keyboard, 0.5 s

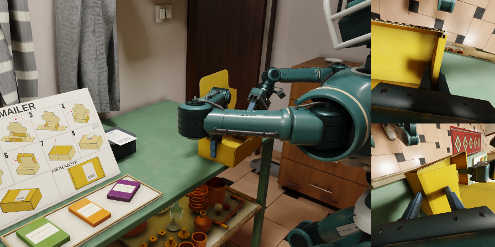R 261 507 1256, -43 74 -52, -48 -68 -56, 55. L 117 566 1095, -1 100 1, -66 0 -75, 11. Base. Camera 1359, 1 38 92, 100 -2 0

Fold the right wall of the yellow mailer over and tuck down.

R> a6 f15 s4 i19 l16 x7 L> x2
